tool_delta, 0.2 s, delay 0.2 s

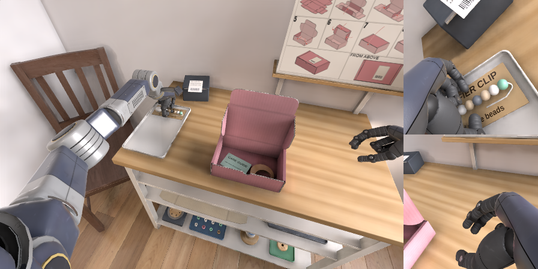R 420 405 328, -70 71 10, 14 0 99, 31, tips 15 24 125, 24 70 125, 7 70 126, -10 40 66, -21 39 60. L -142 553 667, -1 100 -5, -27 -6 -96, 21, tips 17 -22 107, 17 -72 108, 6 -43 74, -10 -40 66, -21 -39 60. Base. Head 12 46. Camera 1337, 0 72 69, 100 0 0

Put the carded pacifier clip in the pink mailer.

R500500500500500500501t500500500i500500500m500500500l499500500 L500500500500500500491t500495500i500509500m500499499r500500499l500500500
